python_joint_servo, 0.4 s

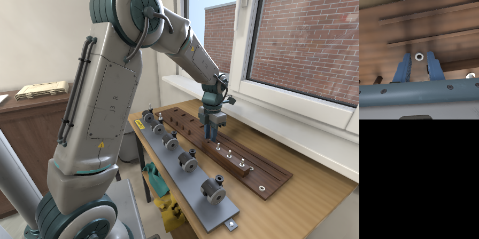R joints -23 22 0 105 0 53 19, 502 184 28, -1 -1 -100, 6 -100 0, 27. Torso joints 287. Camera 161 -264 407, 37 80 -47, 90 -43 -3
arm.servo_j([-0.393, 0.389, 0.003, 1.836, -0.004, 0.924, 0.337])
arm.gripper.move(0.027)
torso.move(0.287)

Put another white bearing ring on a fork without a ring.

arm.servo_j([-0.393, 0.392, 0.004, 1.844, -0.004, 0.911, 0.338])
